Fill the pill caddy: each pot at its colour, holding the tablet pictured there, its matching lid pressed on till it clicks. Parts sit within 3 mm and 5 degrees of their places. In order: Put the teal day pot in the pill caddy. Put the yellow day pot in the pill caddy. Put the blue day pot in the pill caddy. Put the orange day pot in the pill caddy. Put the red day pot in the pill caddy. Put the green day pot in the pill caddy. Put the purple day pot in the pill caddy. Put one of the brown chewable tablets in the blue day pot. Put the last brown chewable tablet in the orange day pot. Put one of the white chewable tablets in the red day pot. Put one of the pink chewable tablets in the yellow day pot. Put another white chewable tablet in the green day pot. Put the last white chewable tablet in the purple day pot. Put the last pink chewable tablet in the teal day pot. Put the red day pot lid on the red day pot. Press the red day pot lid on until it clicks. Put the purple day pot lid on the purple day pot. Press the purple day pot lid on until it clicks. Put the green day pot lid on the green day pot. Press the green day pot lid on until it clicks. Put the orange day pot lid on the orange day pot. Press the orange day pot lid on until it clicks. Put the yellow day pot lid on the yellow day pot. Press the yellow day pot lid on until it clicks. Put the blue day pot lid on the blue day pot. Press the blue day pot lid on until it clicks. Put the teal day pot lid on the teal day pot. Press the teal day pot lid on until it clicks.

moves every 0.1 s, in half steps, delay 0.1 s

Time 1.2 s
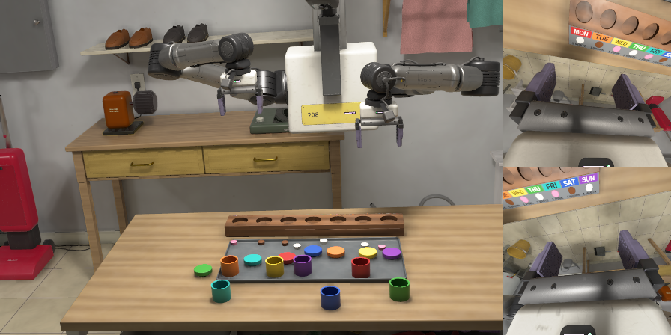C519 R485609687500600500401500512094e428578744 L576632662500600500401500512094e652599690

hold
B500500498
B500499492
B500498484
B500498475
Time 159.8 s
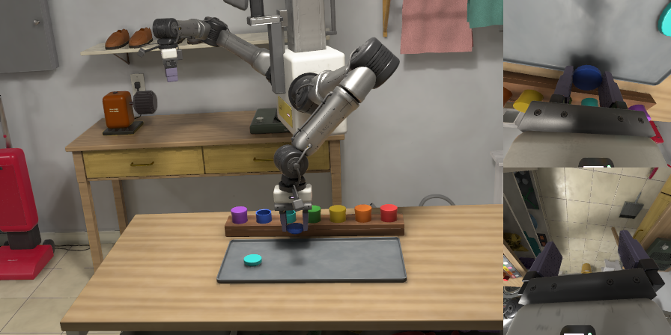C519 R418609836500600500482500598094e455578908 L513674634500600499401500511043e572575656

L438466585
L438470583
L445484576
L455498561
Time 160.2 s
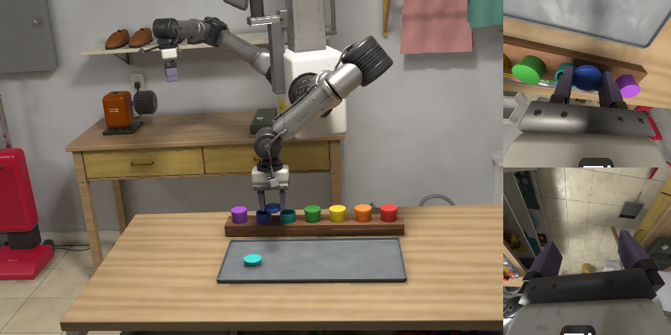C519 R418609836500600500482500598094e455578908 L500667653500600499401500511043e568574655

L471510539
L486516518
L495512505
hold
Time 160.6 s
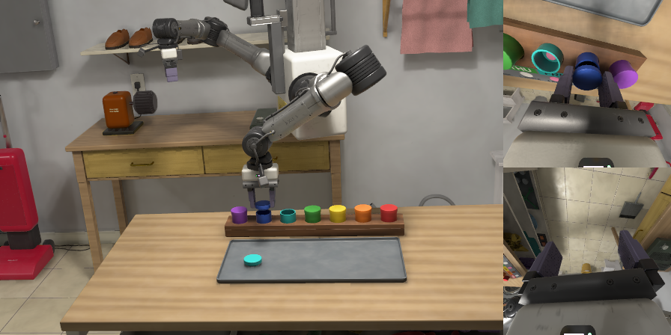C519 R418609836500600500482500598094e455578908 L495669660500600500401500511043e563578652

hold
L500508500
L500516500
L500518500
L500514500500500500510
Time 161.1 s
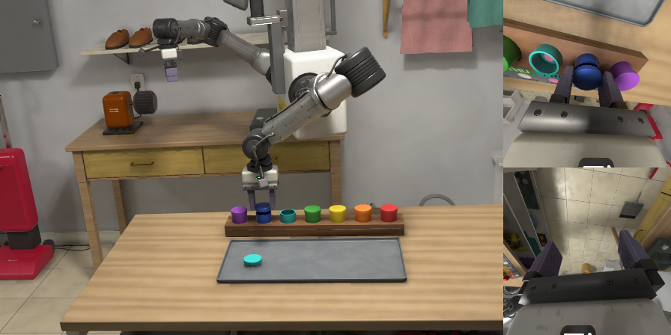C519 R418609836500600500482500598094e455578908 L495671660500600500401500511043e563580651

L500508500500500500507
hold
hold
hold
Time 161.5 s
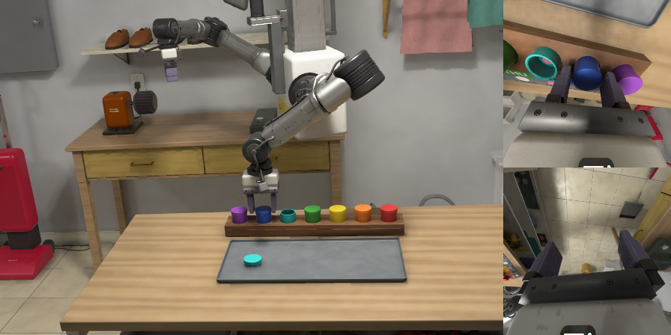C519 R418609836500600500482500598094e455578908 L495673660500600500401500511052e562581650

hold
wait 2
L500490500
L500480500500500502468
hold
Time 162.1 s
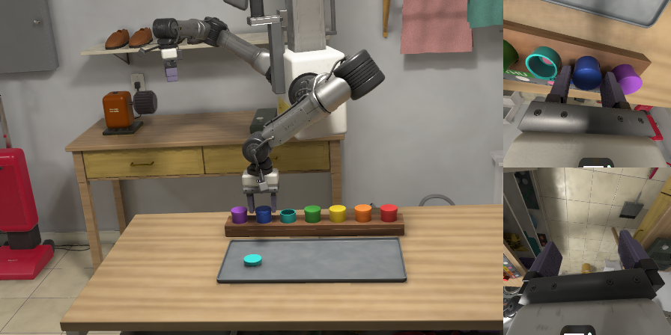C519 R418609837500600500482500598094e455578908 L495672660500600500401500511050e562581650

L502496500
hold
hold
hold
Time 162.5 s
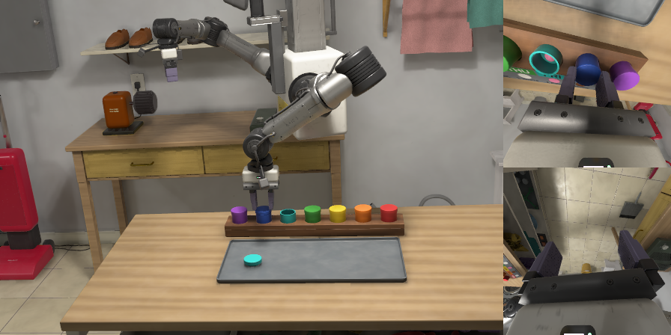C519 R418609837500600500482500598094e455578908 L495670660499600500401499511030e563579651

hold
hold
L500502500
L500510500
L500520500
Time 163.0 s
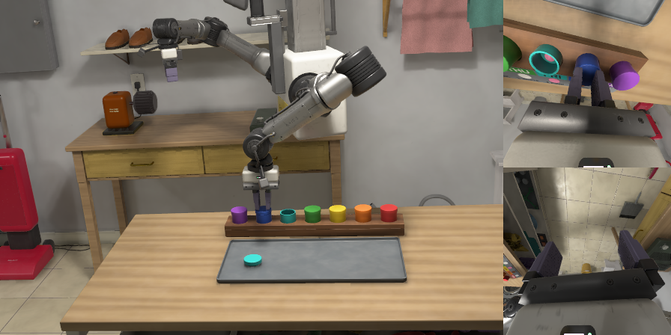C519 R418609836500600500482500598094e455578908 L495670660499600500401499511018e563579651

L500524502
L502528502
L502530502
hold
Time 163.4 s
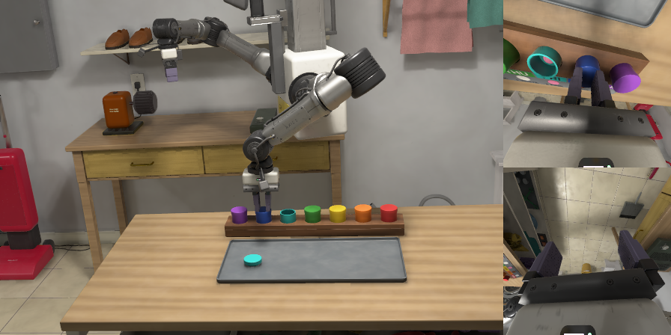C519 R418609836500600500482500598094e455578908 L495672660499600500401499511018e562580651

hold
L502508500
L501490494
L495486471
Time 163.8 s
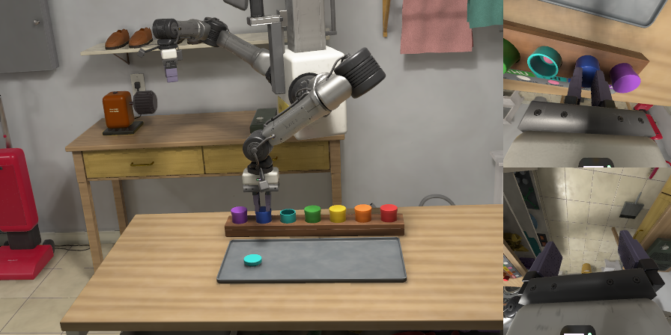C519 R418609837500600500482500598094e455578908 L495672660500600500401500511018e563580651

L490488445500500500538
L487502422
L484514410
L483520401498500500500
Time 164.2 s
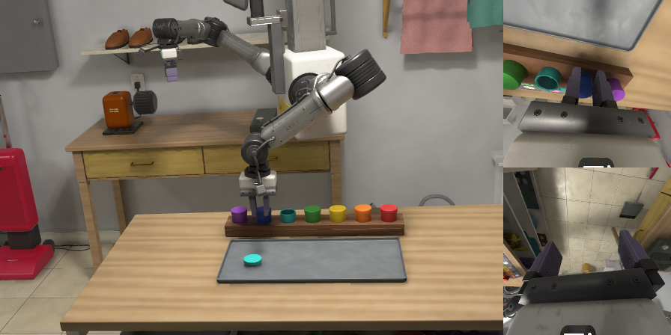C519 R418609836500600500482500598094e455578908 L493671647500600501401500511027e563581651

L482522397
L482524395
L483526401
L488526414
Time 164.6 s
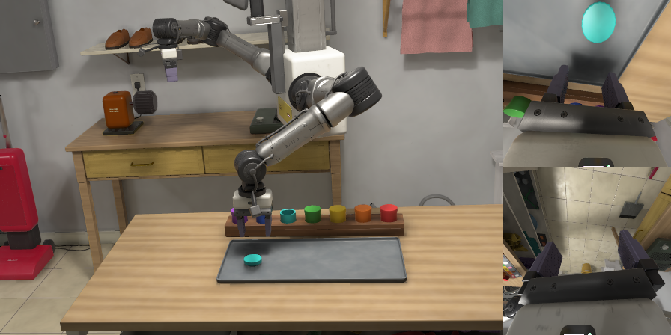C519 R418609836500600500482500598094e455578908 L489676625500600500401500511056e559591646

L490526432
L493524457
L497520477
L499512492
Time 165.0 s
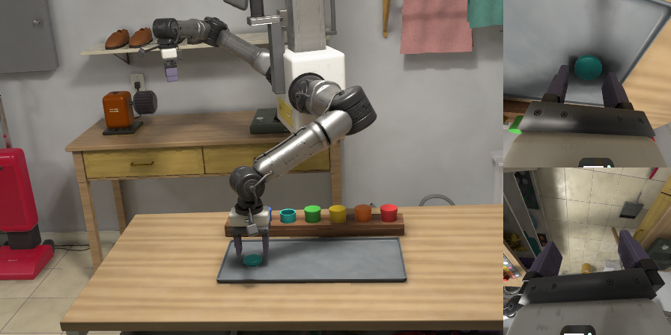C519 R418609836500600500482500598094e455578908 L487681613500600500401500512056e556602644

hold
hold
hold
L500510500500500500494
L498518500
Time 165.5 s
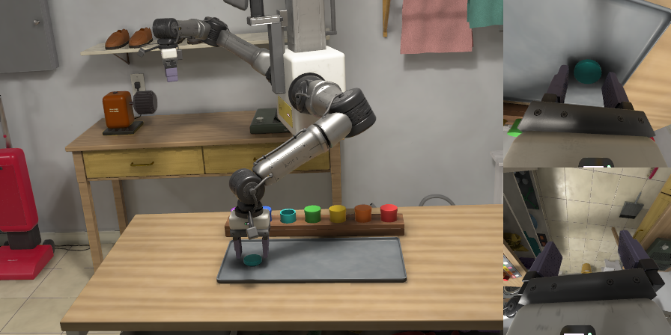C519 R418609836500600500482500598094e455578908 L487682612500600500401500511056e555603643

L498520502
L500514500
hold
L500502500500500500494
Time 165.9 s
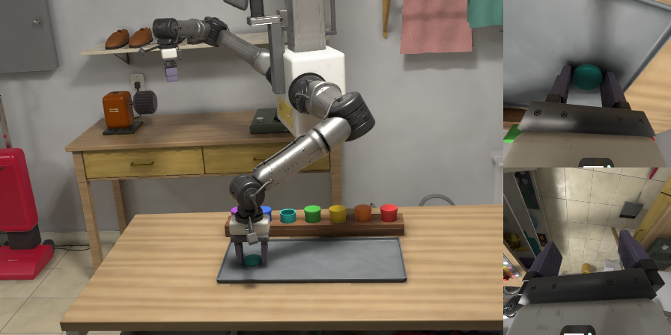C519 R418609837500600500482500598094e455578908 L487686612500600500401500511050e555606643

hold
L500500500500500500494
L500500500
L500500500500500500494
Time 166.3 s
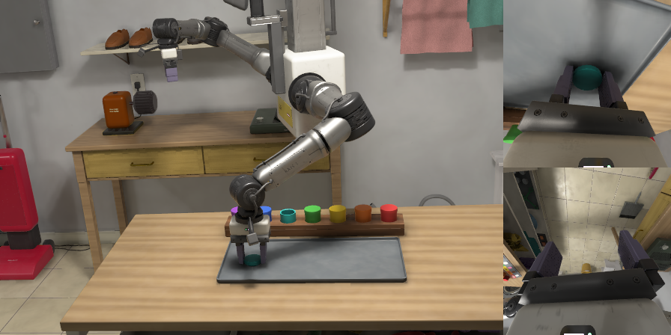C519 R418609836500600500482500598094e455578908 L487686612500600500401500512043e554606643

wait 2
L502490502
L505480509
L515470526
L526466549
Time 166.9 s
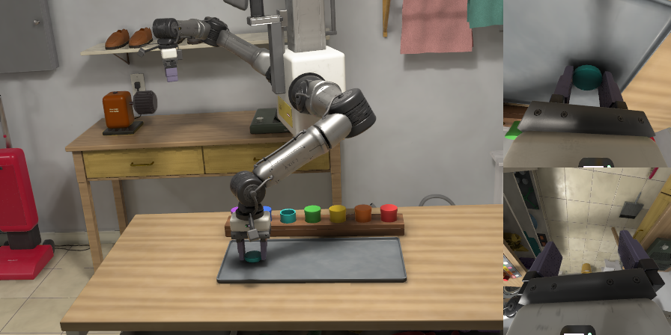C519 R418609836500600500482500598094e455578908 L487683614500600500401500511043e555603643

L538464571
L547466584
L550468592
L551468595
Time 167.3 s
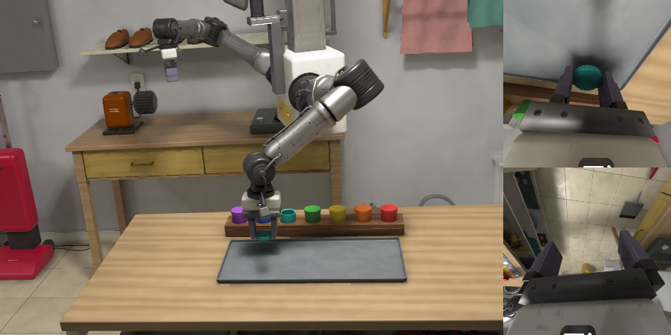C519 R418609836500600500482500598094e455578908 L496675629500600499401500512043e561586648

L551468595
L550472592
L545480582
L537488567
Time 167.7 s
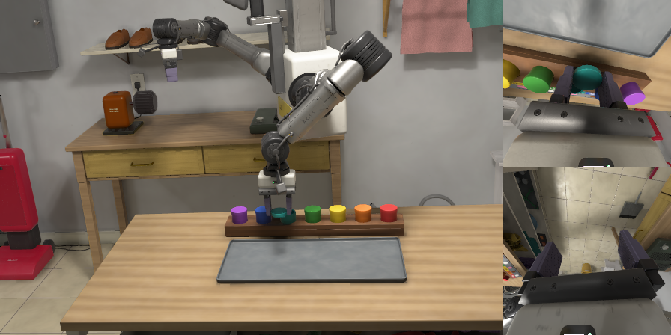C519 R418609836500600500482500598094e455578908 L507669649500600499401500511043e568571657

L523498545
L513508526
L505508511
hold
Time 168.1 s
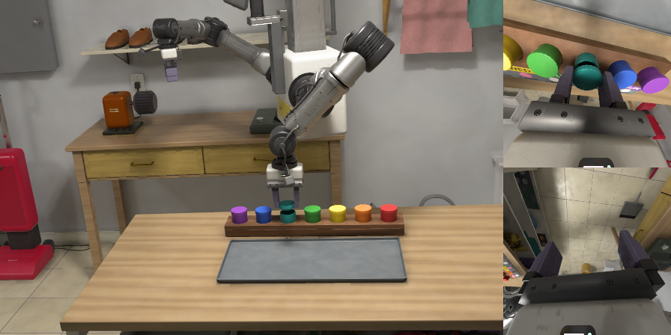C519 R418609837500600500482500598094e455578908 L512669658500600500401500511043e570565661

hold
hold
L500508498
L502516498
L502518500
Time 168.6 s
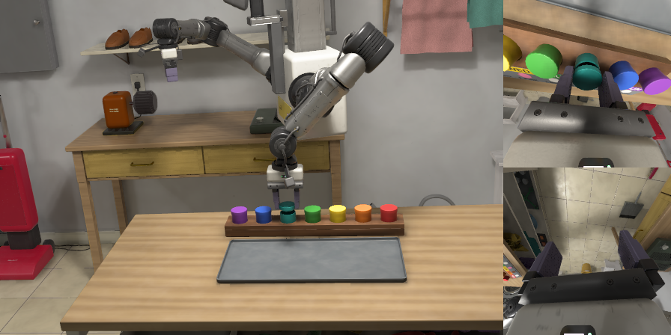C519 R418609836500600500482500598094e455578908 L512670657500600500401500511043e570566660

L500516500500500500510
L498508500500500500507
hold
L500500500
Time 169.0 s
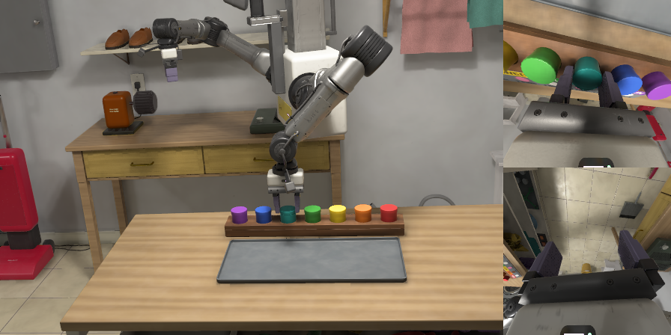C519 R418609836500600500482500598094e455578908 L512673657500600500401500512043e568568659

hold
hold
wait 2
L500490500
L500480500500500500468
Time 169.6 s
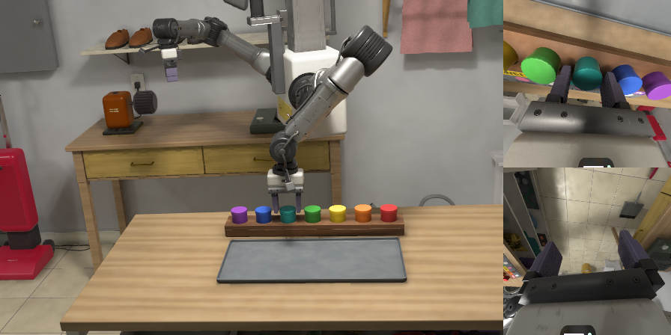C519 R418609836500600500482500598094e455578908 L512673657500600500401500512050e568568659

L500484500
hold
hold
L500500500
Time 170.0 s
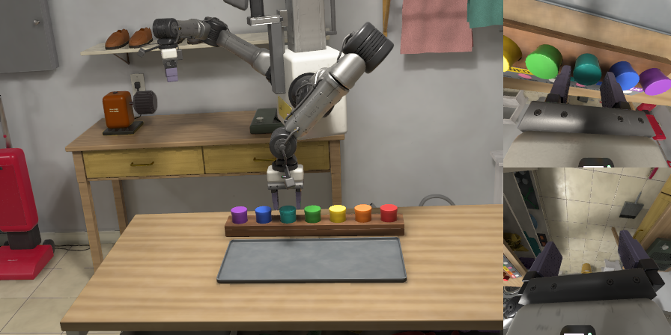C519 R418609836500600500482500598094e455578908 L512670657500600500401500511050e570566660

hold
hold
hold
L500502500
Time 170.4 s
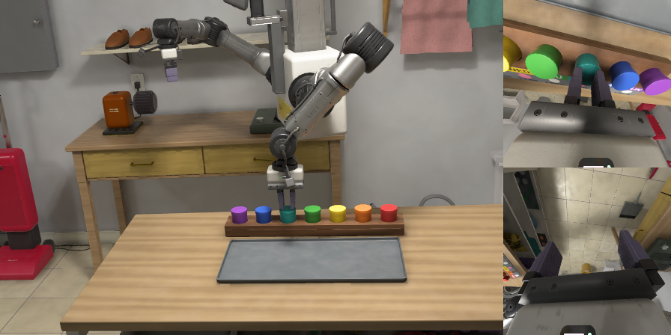C519 R418609836500600500482500598094e455578908 L512670658500600500401500512018e570566660

L500510500
L500520500
L500524502
L502528502
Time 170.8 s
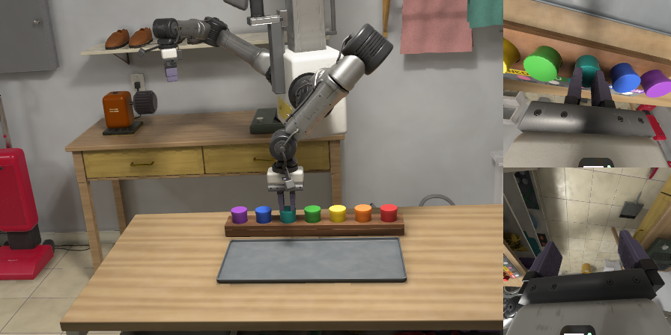C519 R418609836500600500482500598094e455578908 L512672657500600500401500512018e569567659

L502530502
hold
hold
hold
L502506502
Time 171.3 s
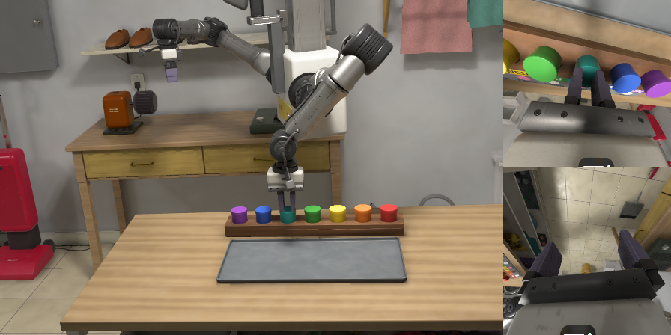C519 R418609836500600500482500598094e455578908 L512672657500600500401500512018e569567659

L502480502500500500540
L500450502500500500540
L498424496500500500540
L497412492500500500540
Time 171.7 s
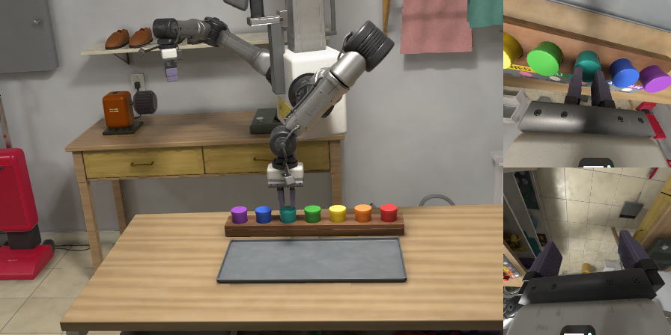C519 R418609837500600500482500598094e455578908 L512667658500600500401500512018e571564662

L495410489500500500540
L492428481500500500540
L489448473500500500540
L489468473500500500540
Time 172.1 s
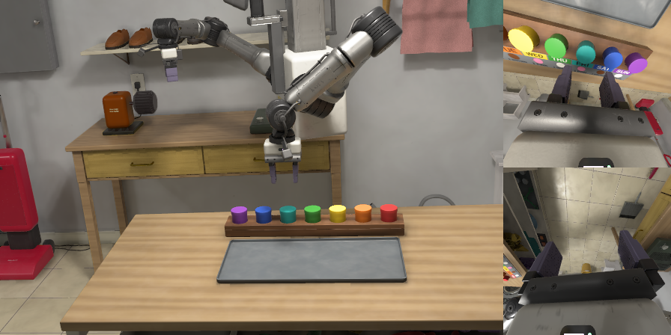C519 R418609837500600500482500598094e455578908 L511649655500600500401500512052e577558670

L492482479500500500533
L497494490
L498498496
hold
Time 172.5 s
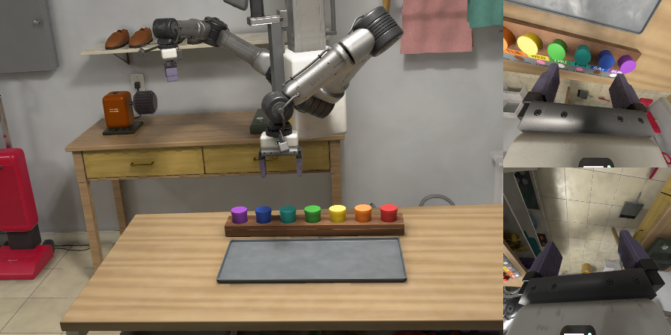C519 R418609836500600500482500598094e455578908 L509644651500600500401500512088e578558670

hold
hold
hold
hold
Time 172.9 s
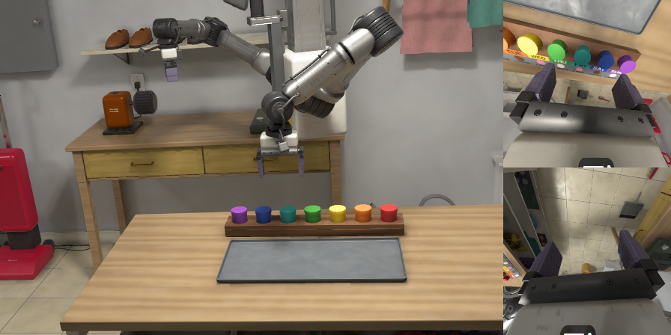C519 R418609836500600500482500598094e455578908 L509644651500600500401500512094e578558670

hold
hold
hold
hold
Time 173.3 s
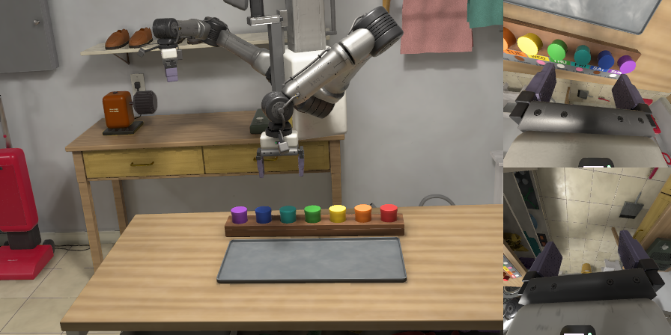C519 R418609836500600500482500598094e455578908 L509644651500600500401500512094e578558670

done
